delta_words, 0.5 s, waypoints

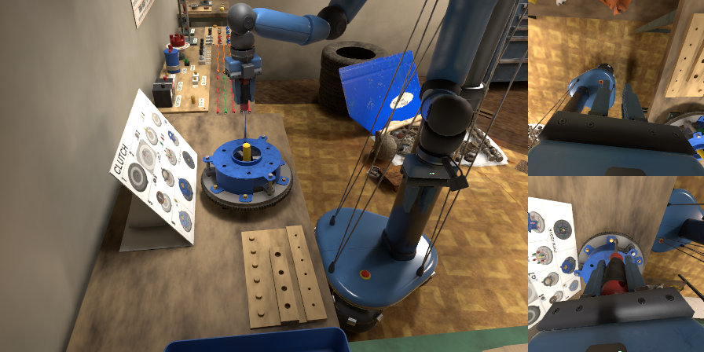R -53 480 971, 1 100 0, 91 -1 41, 33. L 346 540 577, -1 100 -2, -100 -1 4, 24. Base. Camera 742, 1 63 78, 100 -1 0

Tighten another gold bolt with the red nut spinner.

R left 14 down 3 near 7 ccw 32 tipleft 1 close 33 L right 0 B500500500
